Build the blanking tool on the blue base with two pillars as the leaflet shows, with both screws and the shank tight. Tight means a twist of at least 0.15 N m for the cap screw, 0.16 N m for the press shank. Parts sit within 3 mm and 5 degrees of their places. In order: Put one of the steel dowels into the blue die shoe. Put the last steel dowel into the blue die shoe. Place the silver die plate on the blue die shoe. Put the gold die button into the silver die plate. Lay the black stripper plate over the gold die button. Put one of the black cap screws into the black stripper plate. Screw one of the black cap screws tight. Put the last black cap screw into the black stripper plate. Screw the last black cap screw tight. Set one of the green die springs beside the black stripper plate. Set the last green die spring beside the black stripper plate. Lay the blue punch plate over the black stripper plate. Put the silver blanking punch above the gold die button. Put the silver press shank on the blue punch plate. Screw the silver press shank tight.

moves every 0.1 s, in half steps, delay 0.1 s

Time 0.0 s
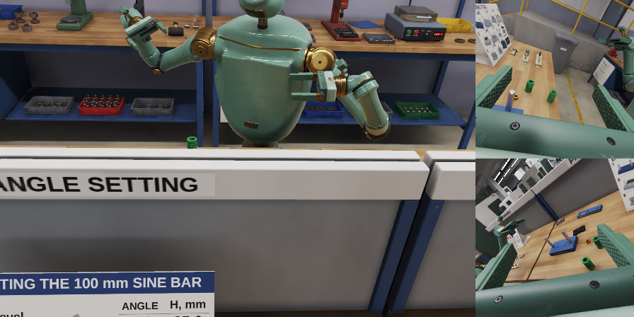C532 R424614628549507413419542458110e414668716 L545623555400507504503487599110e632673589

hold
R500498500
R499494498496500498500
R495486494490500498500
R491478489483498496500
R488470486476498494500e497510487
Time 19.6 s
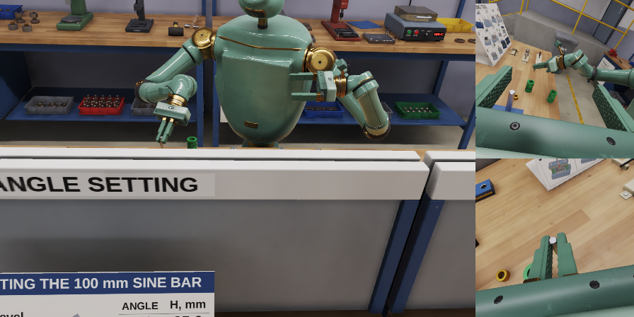C532 R448674547476559423404500530009e417670636 L545623555400507504503487599110e632673589

R615486496500472500500
R615486496500472497500e548508454
R615486496502474499500
R614488498500474500500
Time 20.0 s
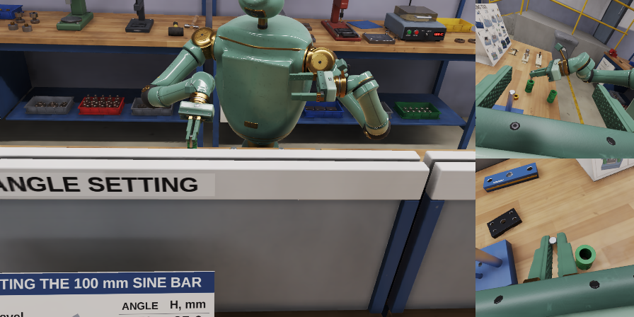C532 R473671546492559420401500510009e427671626 L545623555400507504503486599110e632674589

R615486496498472501500
R614486498499472498500
R614486498499474498500
R614488498500474500500e561492464
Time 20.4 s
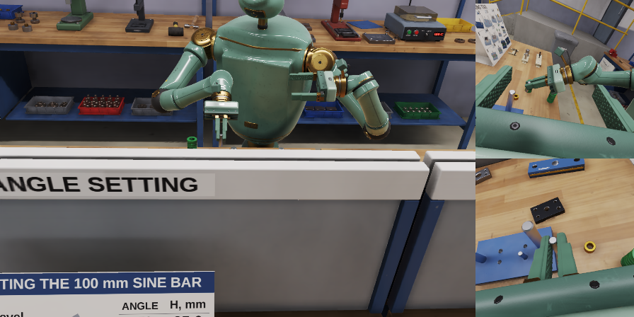C532 R498668545508559420400500490009e438669617 L545623555400507504503487599110e632673589

R614492495500474500500
R608508485500476500500
R596526471499478498500
R566552457499486498500
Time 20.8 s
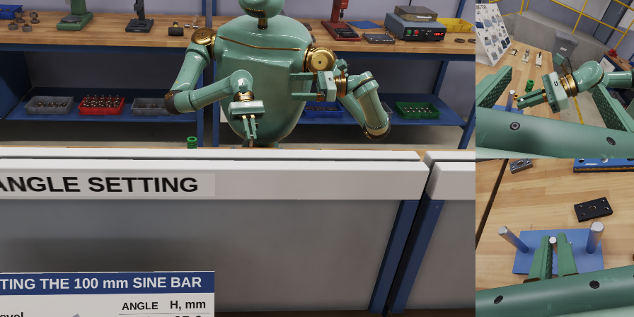C532 R522669543522560423404500473009e451667611 L545623555400507504503487599110e632673589

R537570450
R516570460
R506560479
R499536493e503518510
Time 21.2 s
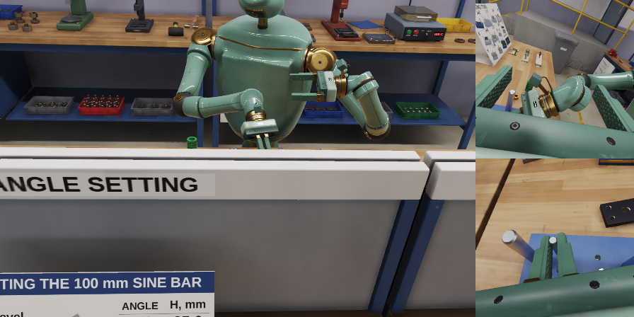C532 R530683534525559423405500469009e456670611 L545623555400507504503486599110e632673589

R496512498500500500500
hold
hold
hold
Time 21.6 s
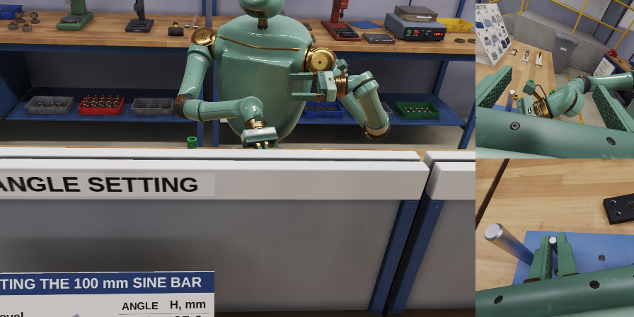C532 R530686533526559424405500468009e456671612 L545623555400507504503487599110e632673589

hold
R498500501
hold
R498500501
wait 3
R503504500
R503512500
R503516500500500497500
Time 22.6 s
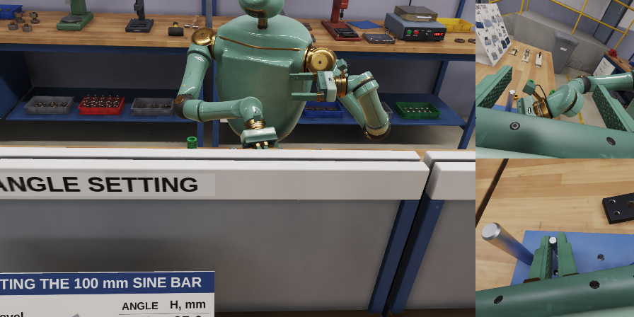C532 R530687533526559424405500468009e456671612 L545623555400507504503487599110e632673589

R500518500
R498522501
R500526503
R501518502
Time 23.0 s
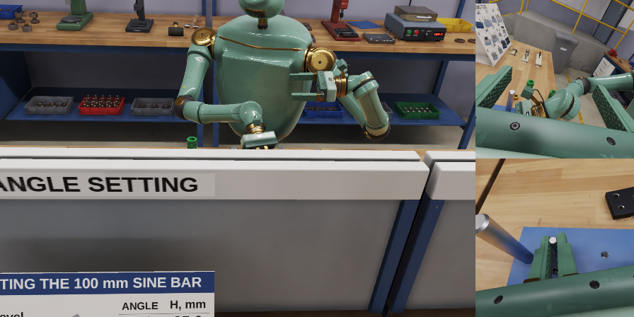C532 R530692533526559424405501468009e456673613 L545623555400507504503487599110e632673589

R501506502
hold
hold
R500500500500500500500
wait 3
R500500500500500500510
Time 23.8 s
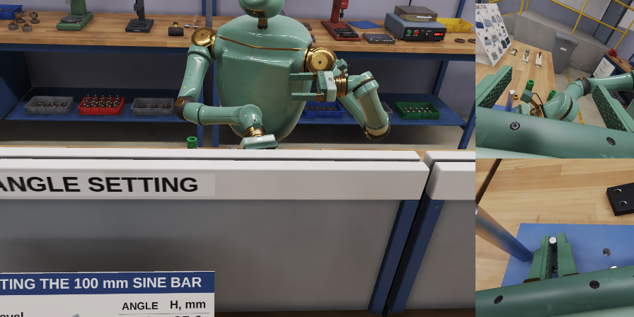C532 R530693533526559423405501469009e456674613 L545623555400507504503487599110e632673589

hold
hold
hold
R501494504
R498486510501500502500
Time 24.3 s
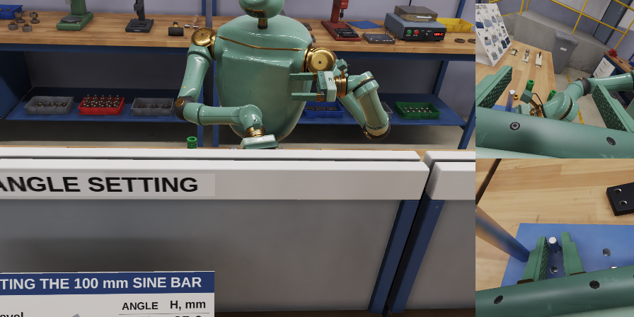C532 R530693533526559423405501469019e456674613 L545623555400507504503487599110e632673589

R491472521
R483452533
R466446540500504500500
R436460542500510500500
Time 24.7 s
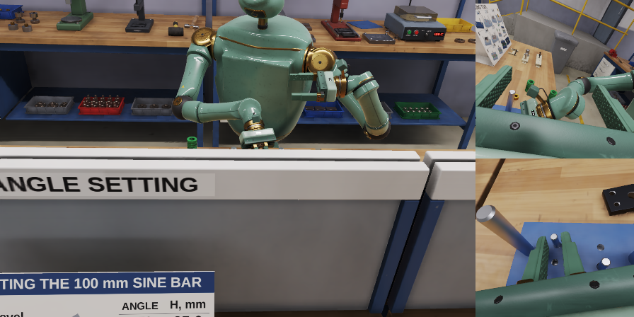C532 R527685538526559423405501469019e451673614 L545623555400507504503487599110e632673589

R412480541500516500500
R402496539500518500500
R399502536501520502523e441518545
R398502534503520500500e442516549
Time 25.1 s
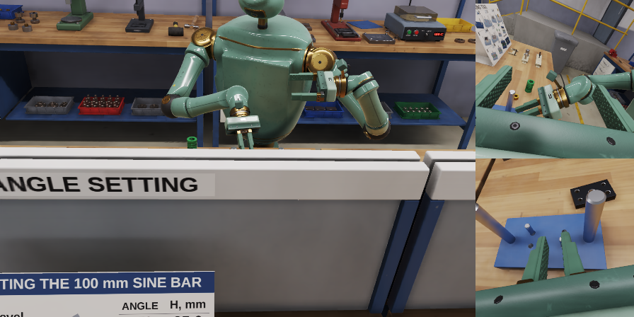C532 R509682547517559421402501479019e438676622 L545623555400507504503487599110e632673589

R399502536503520500540
R398504537501520502523
R396504536500520500524
R396504536500520500500
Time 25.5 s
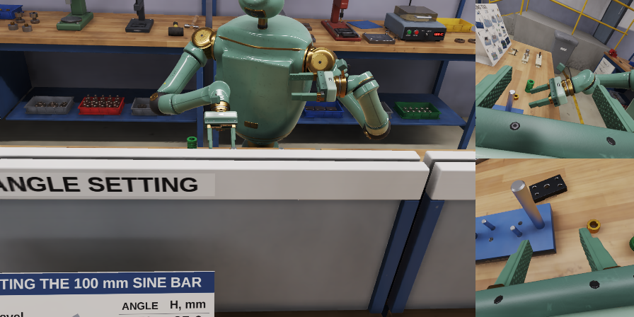C532 R487682554506560420400501493079e425677634 L545623555400507504503487599110e632673589

R398504534501520502522
R397508530501520502500
R396510526501520502500
R393512520500520500500
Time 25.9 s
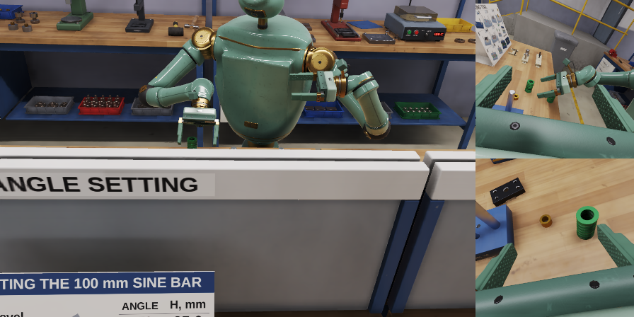C532 R465683561494560420400501508110e412674648 L545623555400507504503487599110e632673589

R395516513500520500500
R395520506501520502500e470484557
R395522500501520502500
R397524499500520500500
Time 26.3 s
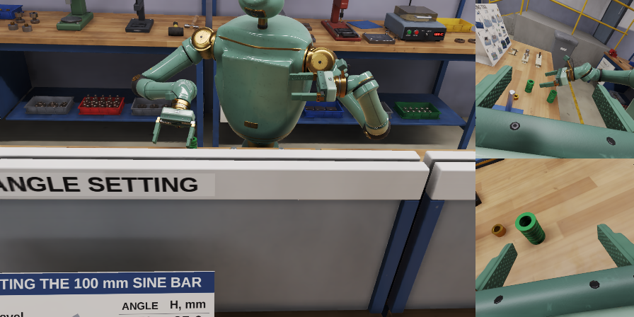C532 R442687563482560422402500522110e405669660 L545623555400507504503487599110e632673589

R404522498500520500500
R423516500500516500500
R448510500498510501500
R474504501
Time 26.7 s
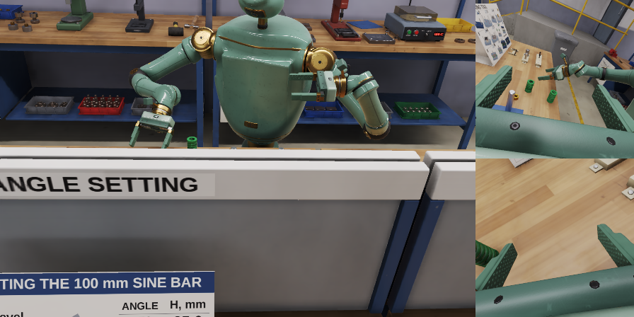C532 R423692563473560425406500535110e402666667 L545623555400507504503486599110e632673589

R494502500500502500500
hold
hold
R501498502
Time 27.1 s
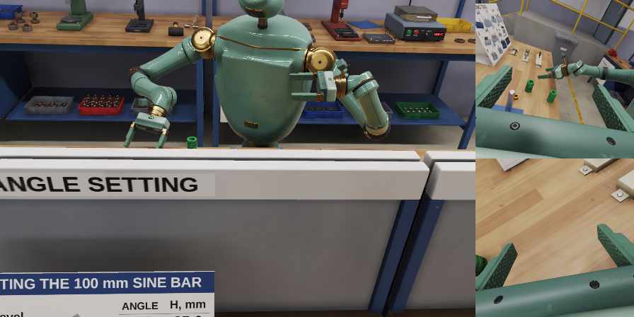C532 R422692563471560425407500536110e402666667 L545623555400507504503487599110e632673589

hold
R501498502
hold
R501498502
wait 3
R501492502 L500492503e507488502
R501478502e500476500 L501478504e516466507
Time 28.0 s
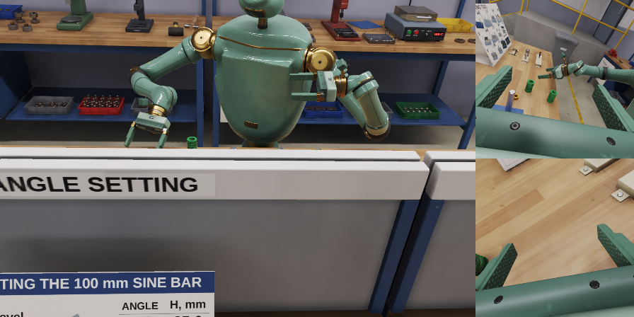C532 R422692563471560425407500536110e402666667 L545623555400507504503486599110e632672589

R501460502e501458502 L502462506498500501500e520448512
R500448503e503450503 L503450503e519436510
R501442502e503446500 L501444502e517430504
R500452500e503450500 L500452500e512438505
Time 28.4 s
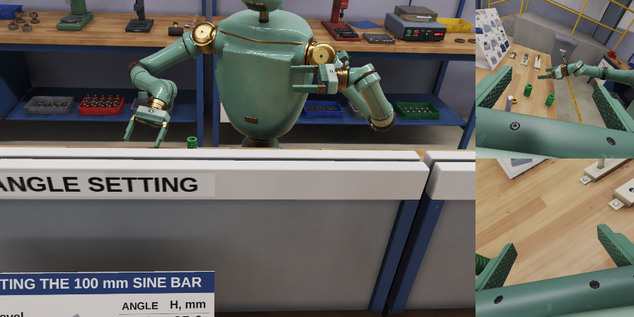C532 R422682563471560425407500536110e402655667 L545614555400506504503487599110e636659591

R500460500e505456503 L500460500e509446508
R500458500e505454503 L501458502e509448508
R501458502e504454502 L501458502e508446506
R501460502e504456502 L500460500e508448506
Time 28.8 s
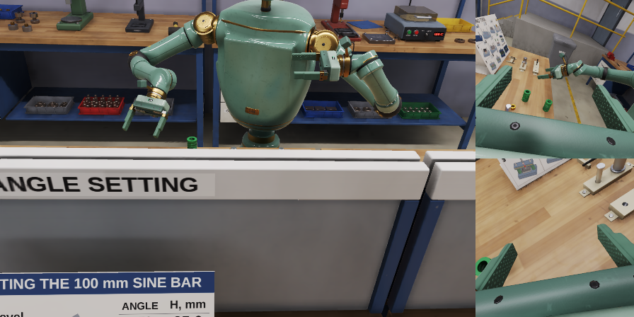C532 R422673563471560425407500536110e403645667 L545604555400506504503487599110e638647592

R500462500e504456502 L499462498e507448505
R500464500e504456502 L499464498e508450506
R500472500e505460503 L500470500e508452509
R500486500e505472503 L500486500502500499500e509464511
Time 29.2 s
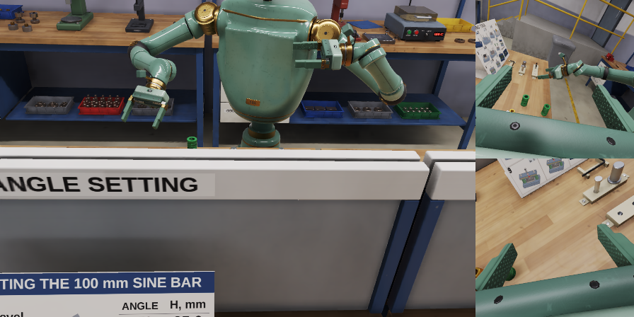C532 R422665563471560425407500536110e404636668 L545596555400506504503487599110e640637594

R498496501501500502500
hold
hold
L500496500
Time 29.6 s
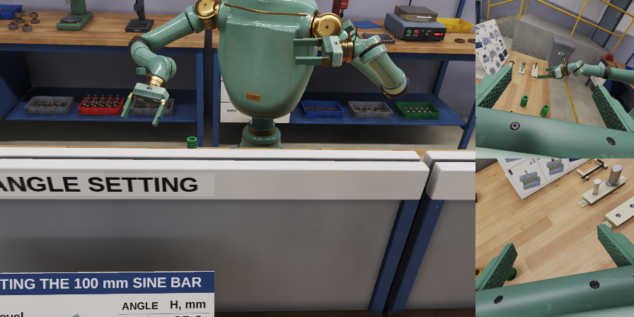C532 R422664563471560426407500536110e404635668 L545596555400507504503486599110e641635594

hold
R501498502 B500500502
B500500508
B501500515
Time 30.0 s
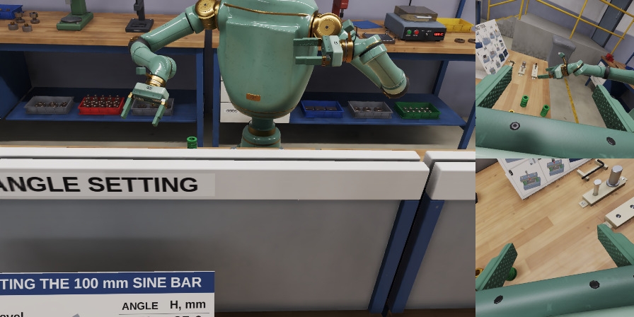C532 R422664563471560425407500535110e405635667 L545596555400507504503486599110e641634595

B502499523
B502499531
B503499539
B503499545
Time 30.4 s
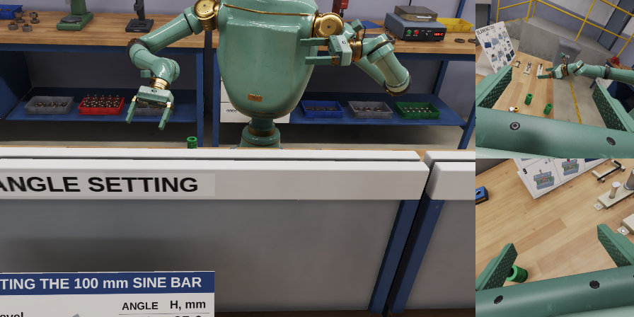C532 R431664553478560423404500528110e405635654 L554596555400507496495486599110e647634604

B503499551
B504498558
B505498563
B505498569
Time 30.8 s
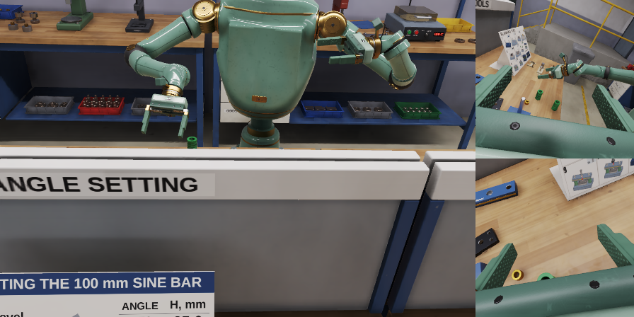C532 R451664537490560421401500512110e409635631 L572596559402507480479486597110e656634623

B505498572
B505498576
B505499579
B505498581
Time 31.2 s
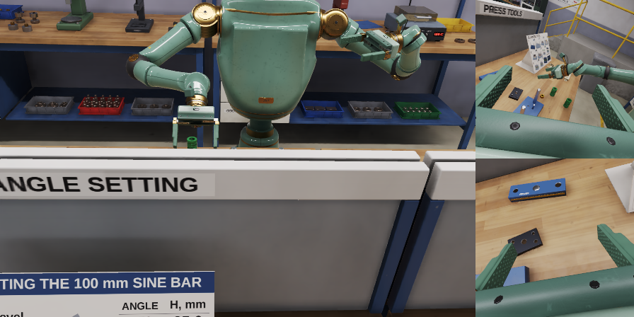C532 R481664520508560420401500490110e421635602 L595596568409507459458486590110e663634650

B506498583
B506498583
B506498584
B506498583
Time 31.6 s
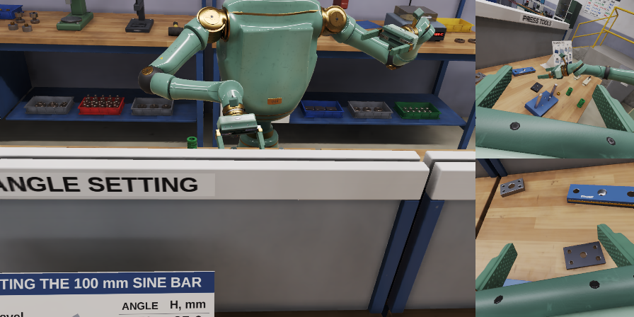C532 R520664510527560425406500465110e440635574 L618596584422507437437486577110e663634681

B505498582
B505498578
B505498577
B505498573
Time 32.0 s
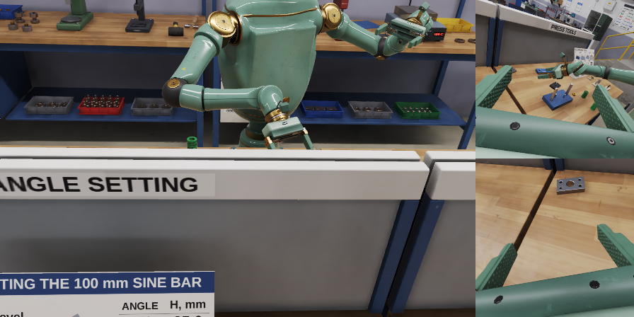C532 R558664509545560434417500444110e465635552 L635596605440507421421486559110e656634710

B505499569
B505499563
B504498558
B503498551
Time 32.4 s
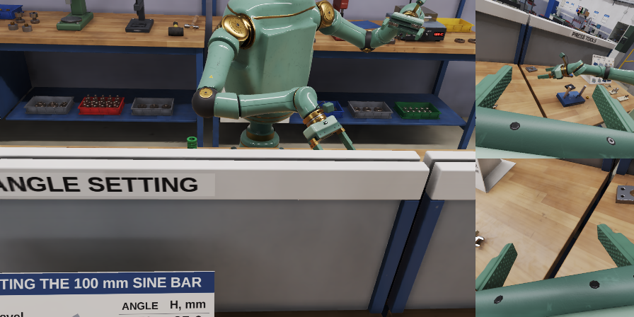C532 R590664516557560444430500428110e489635540 L646596625457507410410486542110e646634731

B503499544
B503499539
B502499531
B501500523
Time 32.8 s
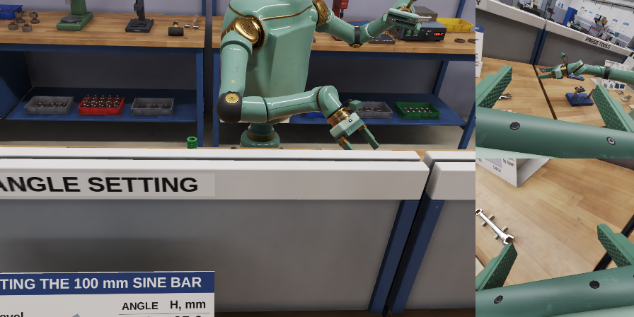C532 R609664523564560452440500420110e504635534 L650596639469507405406486530110e637634743

B501500515
B501500507
hold
hold
